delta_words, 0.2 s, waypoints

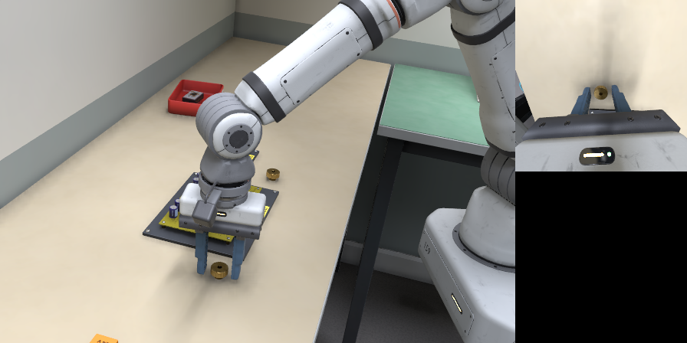R -7 521 659, 1 100 0, -99 1 15, 39. Base. Camera 540, 5 48 88, 100 -9 0

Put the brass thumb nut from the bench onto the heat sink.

R down 4 tipaway 0 B500500500
